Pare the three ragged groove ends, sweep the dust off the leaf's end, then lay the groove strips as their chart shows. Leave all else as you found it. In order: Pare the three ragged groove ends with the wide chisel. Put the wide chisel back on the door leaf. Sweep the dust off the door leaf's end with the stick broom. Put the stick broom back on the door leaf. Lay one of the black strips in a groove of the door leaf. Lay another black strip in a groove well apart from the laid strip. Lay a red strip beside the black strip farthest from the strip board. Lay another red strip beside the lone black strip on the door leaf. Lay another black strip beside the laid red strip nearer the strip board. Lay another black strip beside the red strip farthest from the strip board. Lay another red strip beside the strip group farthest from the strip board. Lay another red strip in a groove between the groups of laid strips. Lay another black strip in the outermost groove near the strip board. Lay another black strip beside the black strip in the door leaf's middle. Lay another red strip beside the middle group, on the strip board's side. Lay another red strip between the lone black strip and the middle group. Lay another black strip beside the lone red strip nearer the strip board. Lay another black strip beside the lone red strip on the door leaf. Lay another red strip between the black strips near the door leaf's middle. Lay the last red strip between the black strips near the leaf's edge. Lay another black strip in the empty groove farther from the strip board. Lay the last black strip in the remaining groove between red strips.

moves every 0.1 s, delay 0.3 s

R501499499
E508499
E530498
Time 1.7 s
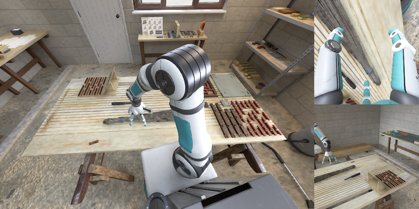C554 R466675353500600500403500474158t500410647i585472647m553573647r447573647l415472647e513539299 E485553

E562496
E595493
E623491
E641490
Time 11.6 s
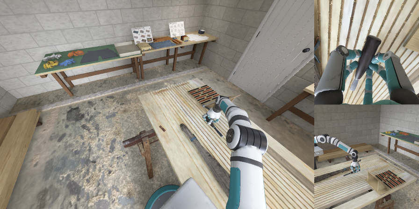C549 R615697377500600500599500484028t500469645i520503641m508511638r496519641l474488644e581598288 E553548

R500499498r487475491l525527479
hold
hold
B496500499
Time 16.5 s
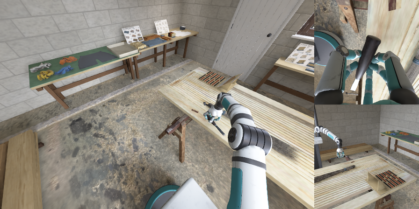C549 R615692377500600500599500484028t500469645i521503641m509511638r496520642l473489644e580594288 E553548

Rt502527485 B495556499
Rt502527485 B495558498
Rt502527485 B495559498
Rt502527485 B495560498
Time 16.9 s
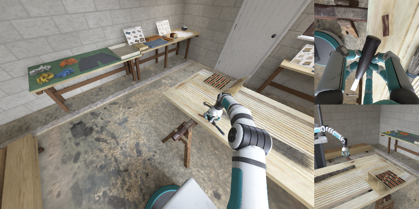C549 R615692377500600500599500484028t500469645i521503641m509511638r496520642l473489644e578594290 E553548

Rt502527485 B495561498
Rt502527485 B495562498
Rt502527485 B495563498
Rt502527485 B494564498
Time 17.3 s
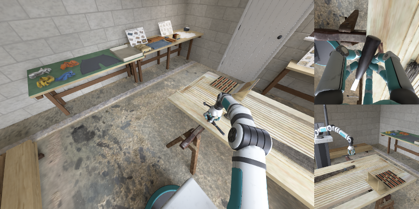C549 R615692377500600500599500484028t500469645i521503641m509511638r496520642l473489644e580594287 E553548

Rt502527485 B494564499
Rt502527485 B494564499
Rt502527485m491484486 B495564498
Rt502527485 B495563498
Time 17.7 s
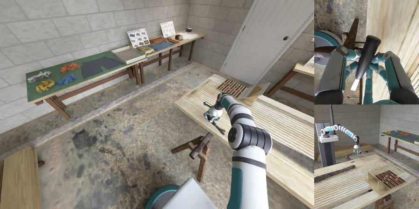C549 R615692377500600500599500484028t500469645i521503641m509511638r496520642l473489644e580594287 E553548

Rt502527484m491484485l523531478 B495563498
Rt502527484 B495563498
Rt502527485 B495562498
Rt502527485 B494560498
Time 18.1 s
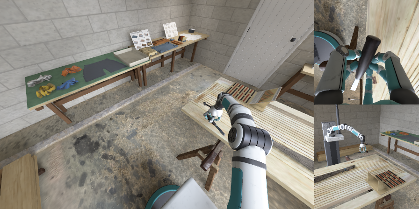C549 R615692377500600500599500484028t500469645i521503641m509511638r496520642l473489644e581594287 E553548

Rt502527485 B494558498
Rt502527485 B495557498
Rt502527485 B496556499
Rt502527485 B496554499
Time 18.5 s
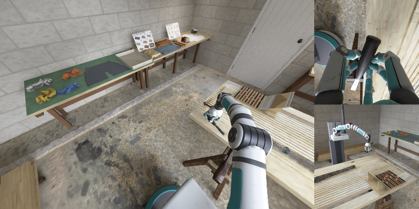C549 R615692377500600500599500484028t500469645i521503641m509511638r496520642l473489644e579594289 E553548

Rt502527485 B495551498
Rt502527485 B495549498
Rt502527485 B496547499
Rt502527485 B497544499
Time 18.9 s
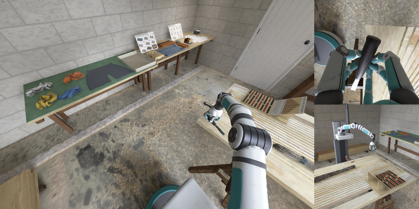C549 R615692377500600500599500484028t500469645i521503641m509511638r496520642l473489644e581594287 E553548

Rt502527485 B497541499
Rt502527485 B497539499
Rt502527485 B497536499
Rt502527485 B497532499
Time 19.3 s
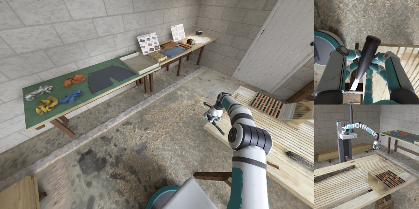C549 R616692377500600500599500484028t500469645i521503641m509511638r496520642l473489644e581594287 E553548

Rt502527485 B497529499
Rt502527485 B497526499
Rt502527485 B498522499
Rt502527485 B499518500
